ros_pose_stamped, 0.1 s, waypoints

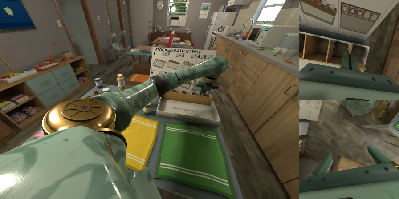R 400 -286 238, 0 0 -100, 0 100 0, 110. L 676 401 66, 22 23 -95, 74 -67 1, 3. Base. Head 62 38. Camera 141 76 434, 37 70 -61, 88 -47 0
right_pose: {position: {x: 0.4004, y: -0.2862, z: 0.2383}, orientation: {x: 0.000, y: -1.000, z: 0.000, w: 0.001}}
right_gripper: {position: 0.1100}
left_pose: {position: {x: 0.6760, y: 0.4006, z: 0.0662}, orientation: {x: -0.902, y: -0.399, z: -0.152, w: 0.062}}
left_gripper: {position: 0.0031}
base: {forward: 0.0000, left: 0.0000, turn_left: 0.000}
head: {pan: 1.084, tilt: 0.662}

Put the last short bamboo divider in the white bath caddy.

right_pose: {position: {x: 0.3998, y: -0.2861, z: 0.2379}, orientation: {x: 0.000, y: -1.000, z: 0.000, w: 0.000}}
left_pose: {position: {x: 0.6765, y: 0.4007, z: 0.0613}, orientation: {x: -0.902, y: -0.400, z: -0.151, w: 0.062}}
left_gripper: {position: 0.0001}
base: {forward: -0.0001, left: 0.0001, turn_left: 0.000}
head: {pan: 1.070, tilt: 0.662}
